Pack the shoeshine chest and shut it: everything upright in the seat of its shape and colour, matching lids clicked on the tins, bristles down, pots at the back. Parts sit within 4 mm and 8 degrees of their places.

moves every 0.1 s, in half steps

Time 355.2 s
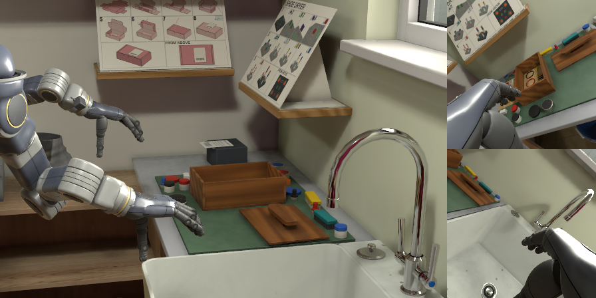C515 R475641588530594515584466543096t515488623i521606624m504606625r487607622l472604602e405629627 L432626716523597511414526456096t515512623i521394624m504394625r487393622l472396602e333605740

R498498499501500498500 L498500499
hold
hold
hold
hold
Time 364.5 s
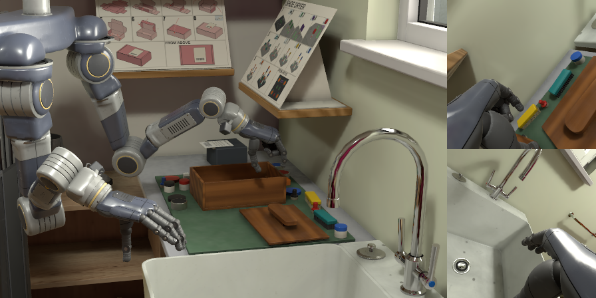C515 R468641579534594495593466486096t515488623i521606624m504606625r487607622l472604602e398644638 L536642725525595516403524506034t515489624i515424625m506456575r490460566l479461560e436641742

L574550545513492500500t500494500i501509499m500500499r500500499e534482518
L574552545513490500500t500501500i500501500e539478518
L574552545513490498500t500497500i500503500e542476512
L569548541511492497500t500498500i500496500m500500501
L562544537511492499500i500497500
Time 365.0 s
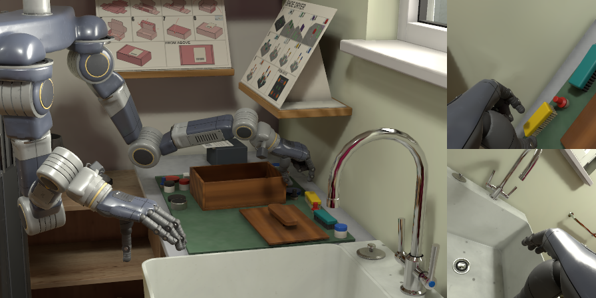C515 R468641579534594495593466486096t515488623i521606624m504606625r487607622l472604602e398644638 L557657737523593529403524500025t515482624i516428625m506456574r490460566l479461560e447635745

L548536529511492499500
L532528518509494498500i499499500
L516516509
hold
hold
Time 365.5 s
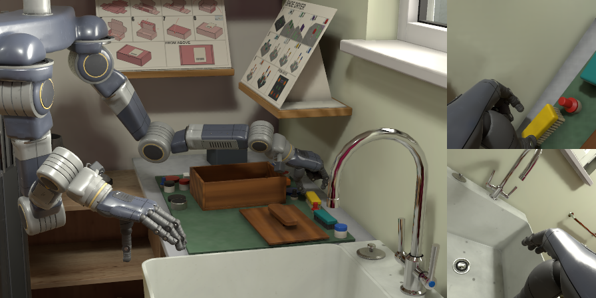C515 R468641579534594495593466486096t515488623i521606624m504606625r487607622l472604602e398644638 L565663742521591536403524497026t515482624i515425625m506456575r490460566l479461560e453631745

L496514499t500497500i500502500
L496528499t499495500i500504500
L496530499i500504500
L496524499t500496500i500504500
L498512499t500496500i500504500
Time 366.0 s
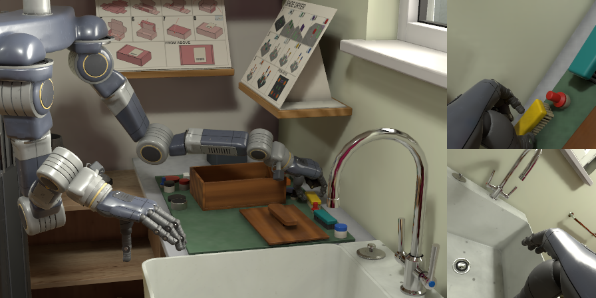C515 R468641579534594495593466486096t515488623i521606624m504606625r487607622l472604602e398644638 L565670742522591536403524497019t515477624i515429625m506456575r490460566l479461560e452632744

Lt500496500i500504500
L498498501t500496500i500504500
L498494501t500498500i500502500
L498472499t501493498i501507498m500500498r500500499l500500499
L494446500t501487497i502513497m500500497r500500497l500500497
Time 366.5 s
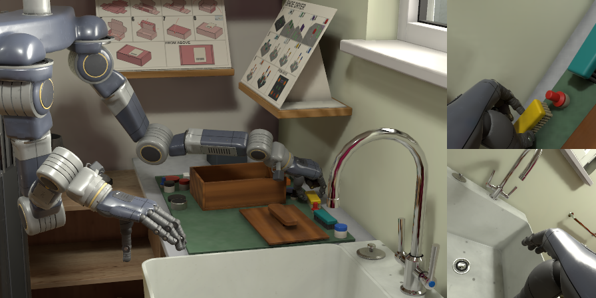C515 R468641579534594495593466486096t515488623i521606624m504606625r487607622l472604602e398644638 L565668742522591536403524497015t515474625i515432625m506456574r490460566l479461559e452632744

L475428501t501487496i502513496m500500497
L456420500t501486496i501514496m500500497r500500497l501499497
L441430502500506500500m500500497r500500497l501499498e468514516
L435446502500514500500m500500497l501499498
L443462504499526502500i502513497m500500497r500500497l500500498
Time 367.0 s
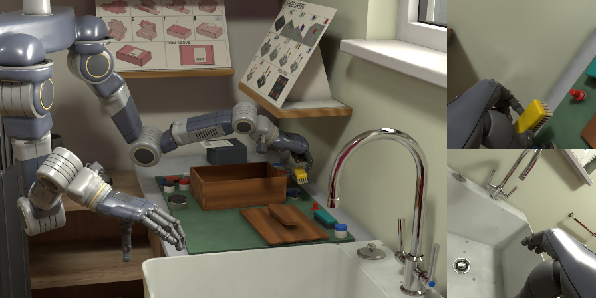C515 R468641579534594495593466486096t515488623i521606624m504606625r487607622l472604602e398644638 L553650743524591535403525502013t515473624i515433625m506456569r490460561l479460555e445635747

L455472506501534502500
L463478504502536501500m500500497r500499497l500500498
L466482503500536500500
L467484505499536502500m500500497r500499498l500499498
L471486506499536502500
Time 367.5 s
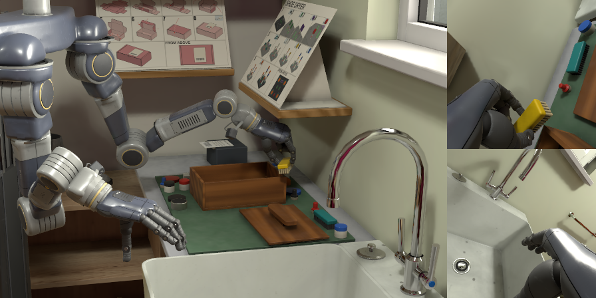C515 R468641579534594495593466486096t515488623i521606624m504606625r487607622l472604602e398644638 L544644744534591525409524534013t515473624i515433625m507456565r490459558l478459552e435638751

L474488505500536500500
L474488505500536500500m500499498r500499499l500499499
L476490505500536500500
L476492505500536500500e493486531
L477492506499536502500r499498499e495484532
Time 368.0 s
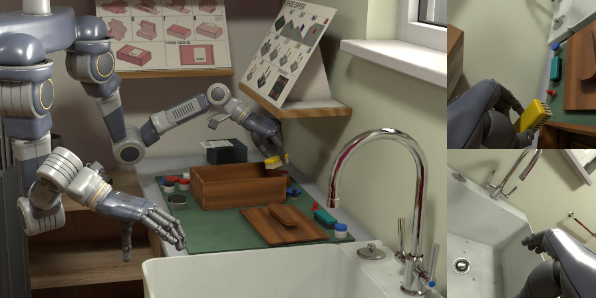C515 R468641579534594495593466486096t515488623i521606624m504606625r487607622l472604602e398645638 L537641745540591513426524563013t515473624i515433625m507455562r490458556l478458551e431636758

L477492506499536502500
L478494504498536499500
L480496505498536499500
L481496507500536500500
L481496507500536500500
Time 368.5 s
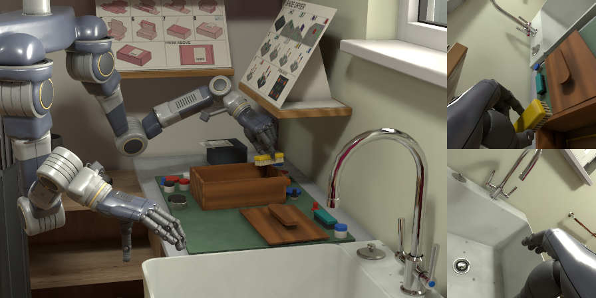C515 R468641579534594495593466486096t515488623i521606624m504606625r487607622l472604602e398644638 L532640747542591498452524584013t515473624i515433625m507455562r490457556l478458551e432632764

L481498507500536500500
L481502507500536500500
L478510510500532500500
L475518514500524500500
L482526511499512502500
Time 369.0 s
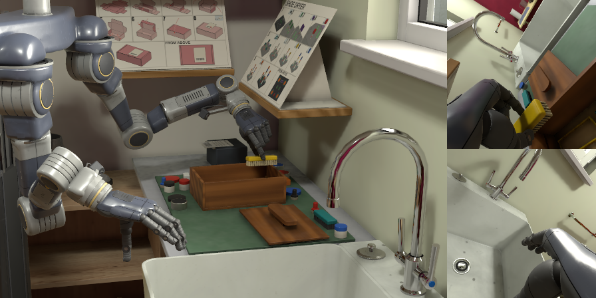C515 R468641579534594495593466486096t515488623i521606624m504606625r487607622l472604602e398644638 L527642749540590485479525595013t515473624i515433625m507455562r490457556l478458551e435628768

L490530507
L495520503
L498506499
hold
hold
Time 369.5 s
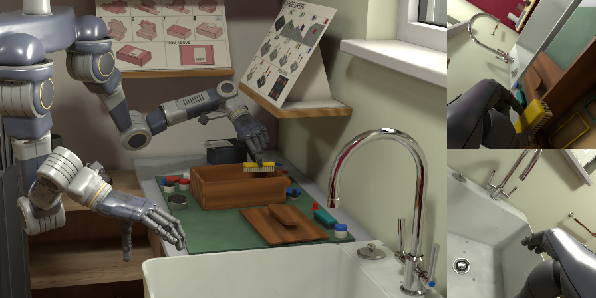C515 R468641579534594495593466486096t515488623i521606624m504606625r487607622l472604602e398644638 L526647750539591484481525595013t515473624i515433625m507455562r490457556l478458551e434629767

L497516497510498501500e493502502
L497538495518496501500e488506497
L497558495514496502500
L499568498
L498562499
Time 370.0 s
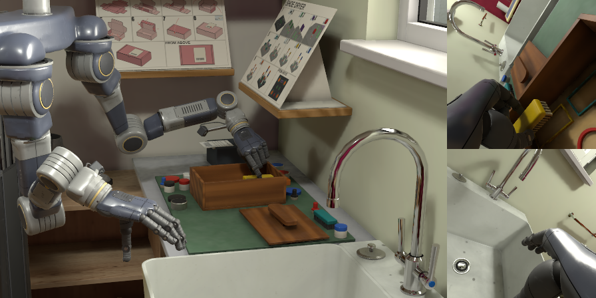C515 R468641579534594495593466486096t515488623i521606624m504606625r487607622l472604602e398644638 L526659750538592494478516596013t515473624i515433625m507455562r490457556l478458551e432631765

L498546499
L498530499
L496520499
hold
Lt500487497
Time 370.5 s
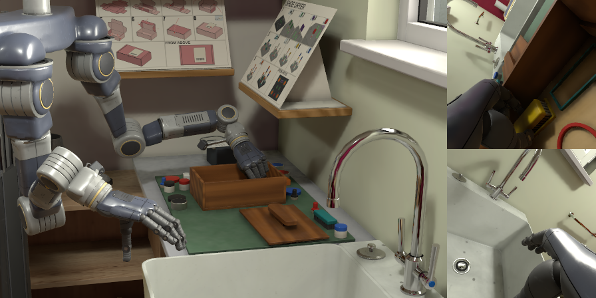C515 R468641579534594495593466486096t515488623i521606624m504606625r487607622l472604602e398644638 L525667750538592494478516596013t515472624i515433625m507455562r490457556l478458551e431633762

hold
hold
L498502499t500493498i501507498
Lt501500500i500499500
Lt501501500i500498500
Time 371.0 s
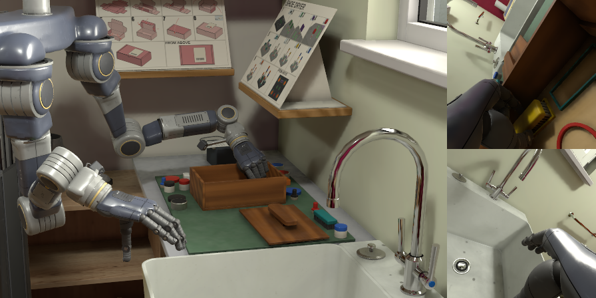C515 R468641579534594495593466486096t515488623i521606624m504606625r487607622l472604602e398644638 L525668750538592494478516596014t514473624i515432625m507455562r490457556l478458551e431633762

Lt501503500i500498500
L500496500t500503500i500498500
L498490499
L499466498
L499448498
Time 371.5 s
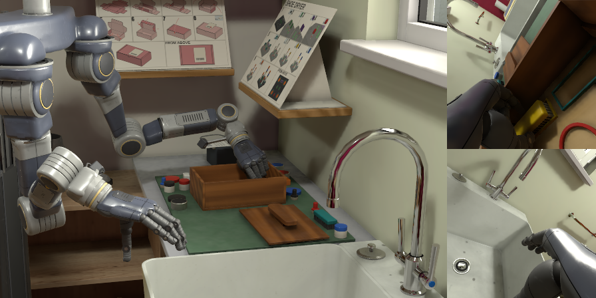C515 R468641579534594495593466486096t515488623i521606624m504606625r487607622l472604602e398644638 L526665750538592494478516596019t515476624i515429625m507455562r490457556l478458551e431633763

L496462499
L498486499t500501500m500501505r500501502l500501501
Lm500502507r500502506l501503503
Lm500502508r500502504l501502506
L496494499t500504500i500496500m500500506r500501507l501501504
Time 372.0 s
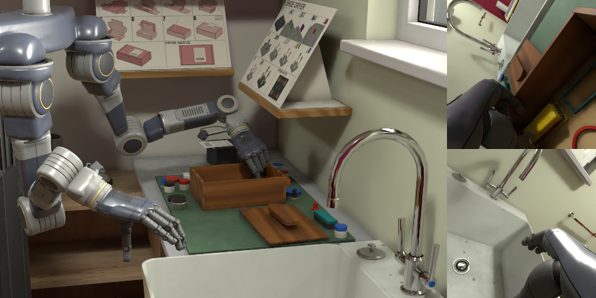C515 R468641579534594495593466486096t515488623i521606624m504606625r487607622l472604602e398644638 L526660750538592494478516596019t515477624i515429625m507457569r490459560l478460554e432632764

L496470499m500499504r500501505l500500502e502492513
L499444498m500500502r500501504l500500502e506484521
L504434493498492499500m500500502r500500502
L510438488498484501500
L517462478496474505500l501500502
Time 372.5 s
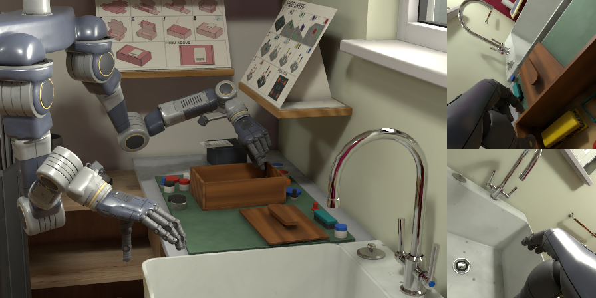C515 R468641579534594494593466486096t515488623i521606624m504606625r487607622l472604602e398644638 L527647749538593495472516595025t514481624i515425625m507457574r490460566l478460558e433629767

L525486470496468507500
L530500463494464507500
L532502461494464505500
L534506462494464505500
L535508460493462504500
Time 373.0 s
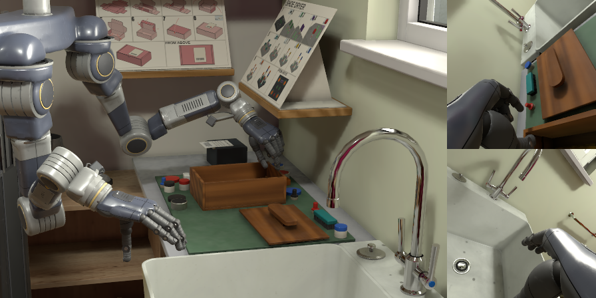C515 R468641579534594495593466486096t515488623i521606624m504606625r487607622l472604602e398644638 L535647740532595502442518579025t514481624i515425625m507457574r490459566l479461559e436632762

L535510458493462502500
L536510461493464502500
L537512459491464502500e520502481
L537514459491464502500
L535514458493464502500
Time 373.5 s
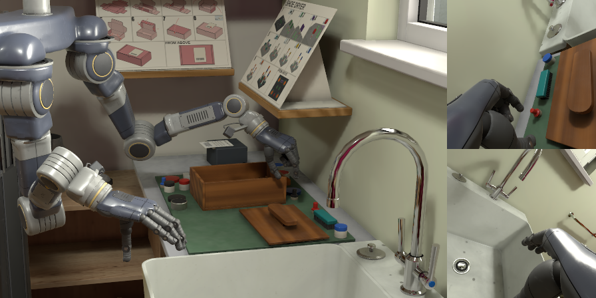C515 R468641579534594495593466486096t515488623i521606624m504606625r487607622l472604602e398644638 L546650729527596505418521553025t514481624i515425625m507457574r490459566l479461559e441633756

L536514461491462502500
L536516461492462500500
L537516459492464498500
L535516460492464498500
L534516462492462498500
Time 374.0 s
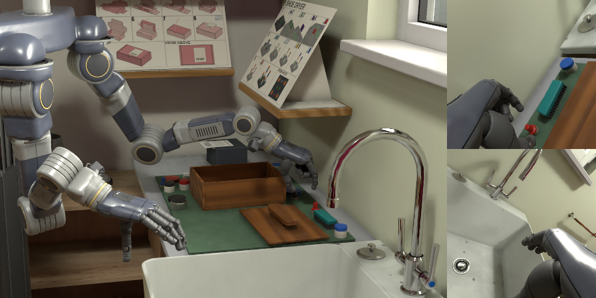C515 R468641579534594495593466486096t515488623i521606624m504606625r487607622l472604602e398644638 L556655717524597507405523520025t514481624i515425625m507457574r490459566l479461559e449633746

L534516462490462497500
L534516462490464497500
L531518465492464498500
L530518467493462496500
L525518472493464496500
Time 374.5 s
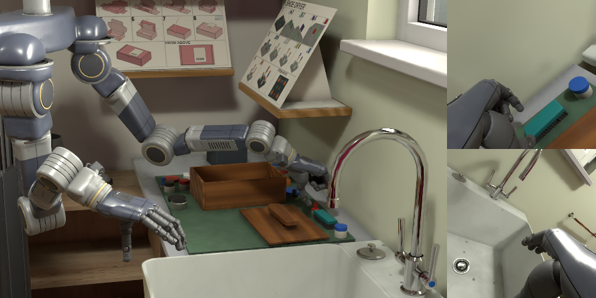C515 R468641579534594495593466486096t515488623i521606624m504606625r487607622l472604602e398644638 L566661707523597508404524484025t514481624i515425625m507457574r490459566l479461559e459630735

L519516478493470496500
L509508490497482497500
hold
hold
hold
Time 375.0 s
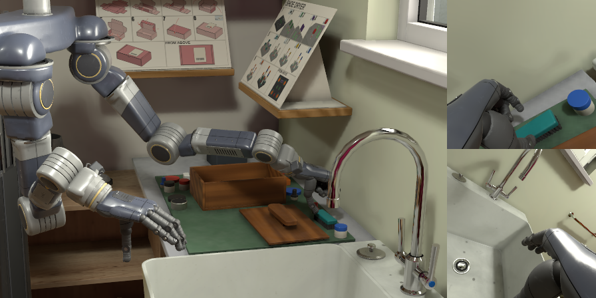C515 R468641579534594495593466486096t515488623i521606624m504606625r487607622l472604602e398644638 L569663705524597508408526469025t514481624i515425625m507457574r490459566l479461559e462628730

hold
hold
L498516499t500496500i500505500
L498530499
L498530499t500496500i500505500
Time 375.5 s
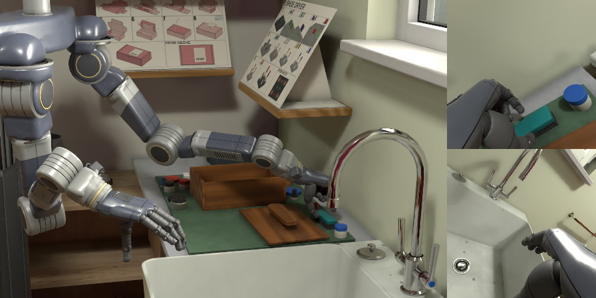C515 R468641579534594495593466486096t515488623i521606624m504606625r487607622l472604602e398644638 L569667704524597508408525469020t515477624i515429625m507457574r490459566l479461559e462628729

L498522501t500497500i500505500
L498512501t500497500i500505500
L498504501t500497500i500505500
L498500499t500501500i500501500
L498496501t501496499i501506498
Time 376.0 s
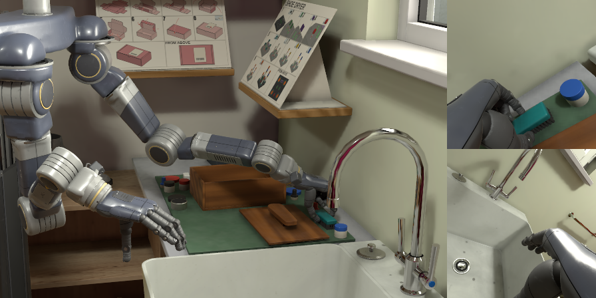C515 R468641579534594495593466486096t515488623i521606624m504606625r487607622l472604602e398644638 L569670705524597508408525470016t515476624i515432626m507457574r490459566l479461559e461629729

L491478504501506498500t501490498i502511497m500500497r500500497l500500498e495502517
L483460510500516500500t501485497i502514496
L470454518500526500500m500500497r500500497l501500497
L457454527498532499500m500500497r500500497
L447456531498536499500m500500497l501499498
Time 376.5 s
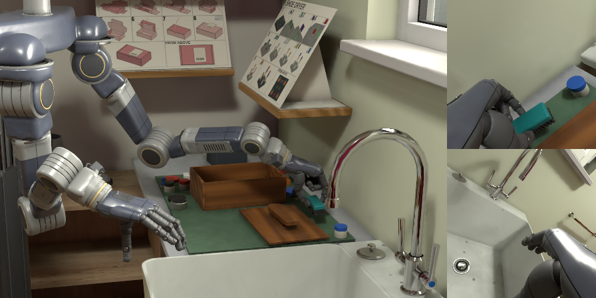C515 R468641579534594495593466486096t515488623i521606624m504606625r487607622l472604602e398644638 L561660709526597503404526489014t515474624i515434625m507457570r490460562l479460556e454633737

L443460531500538500500m500500497r500500497l500500498
L441464531500538500500m500500497l500500498
L440466533499538502500m500500497r500499497l500500498
L440470535499538502500
L438474534500538500500t502486496m500500497r500499498l500499498
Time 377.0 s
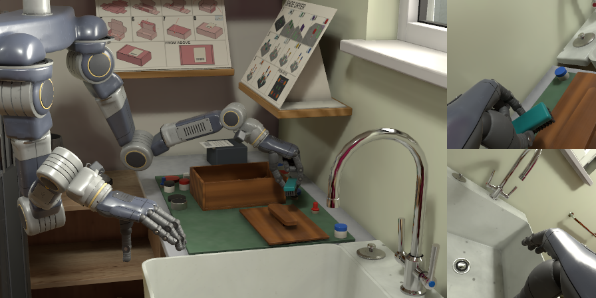C515 R468641579534594495593466486096t515488623i521606624m504606625r487607622l472604602e398644638 L545650718525597493407526524014t515474624i515434625m507457565r490459558l479460553e440638746

L438476534500538500500
L436478533499538502500m500499498r500499498e471500529
L436482533499538502500
L437484536499538502500
L437486536499538502500
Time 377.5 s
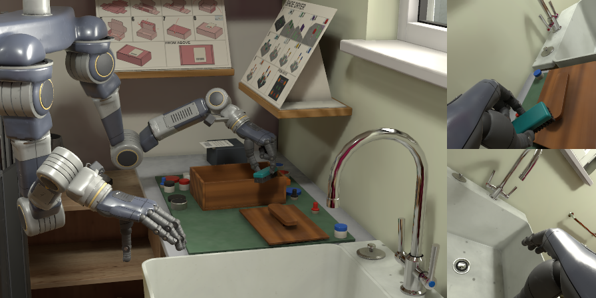C515 R468641579534594495593466486096t515488623i521606624m504606625r487607622l472604602e397645638 L528645727522596485421527555014t515474624i515434625m507456563r490458556l478459551e431639752

L437490536501538502500
L438494534501538502500
L440496535499538502500
L440498535499538502500
L442502533499538502500
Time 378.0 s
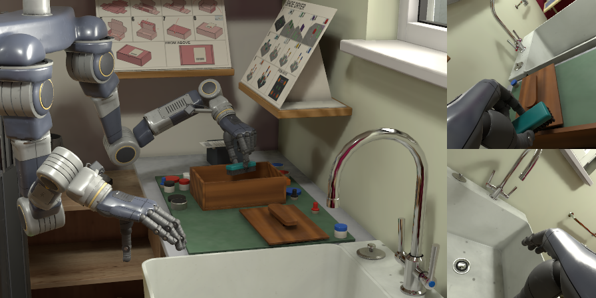C515 R468641579534594495593466486096t515488623i521606624m504606625r487607622l472604602e397645638 L512644736516596479446527580014t515474624i515434625m507456563r490458556l478459551e427638757

L445504530499538504500
L450508529501538504500e498482529
L457510525501536502500e500482527
L465512519499530502500e503488520
L480508511499518502500
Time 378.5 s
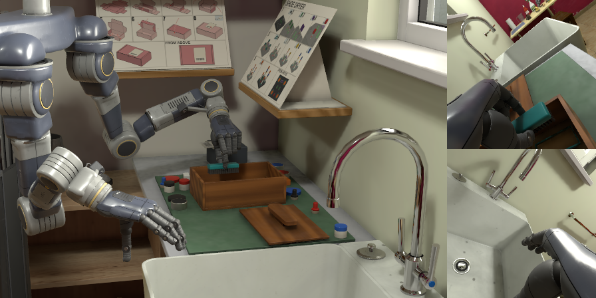C515 R468641579534594495593466486096t515488623i521606624m504606625r487607622l472604602e398644638 L500647743507596475473526593014t515474624i515434625m507456563r490458556l478459551e426634763

hold
L499498498
hold
L499502498
L501518498504500499500t500486497m500499500r500499499l500499499
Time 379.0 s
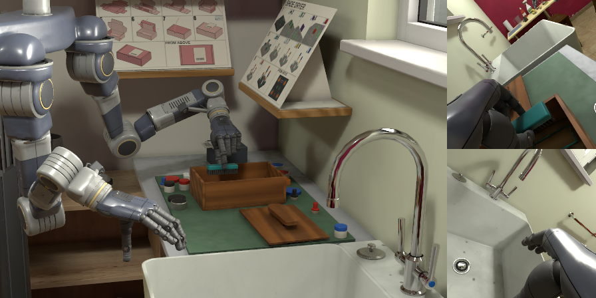C515 R468641579534594495593466486096t515488623i521606624m504606625r487607622l472604602e398644638 L500647743507597475474526593014t515474624i515434625m507456563r490458556l478459551e427634763

L501540496508502500500
L501560496506502502500
L499570498
L498562499
L496546499
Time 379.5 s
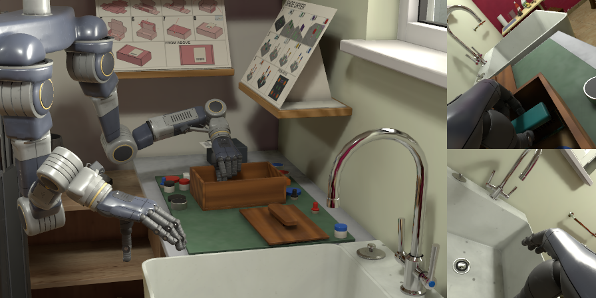C515 R468641579534594495593466486096t515488623i521606624m504606625r487607622l472604602e398644638 L501664743506597478475523594015t515474624i515434625m507455563r490457555l478458551e425637759

L498530499
L498520499
hold
hold
L498500499
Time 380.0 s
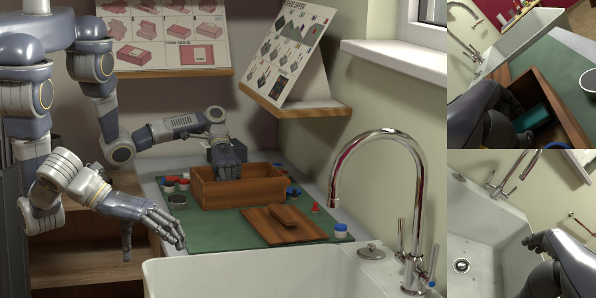C515 R468641579534594495593466486096t515488623i521606624m504606625r487607622l472604602e398644638 L501668743506597478475522594014t514474624i515434625m507455563r490457555l478458551e424638758

hold
hold
hold
L498502499t501493499i501506499
Lt501500500i500501500
Lt500502500i500499500
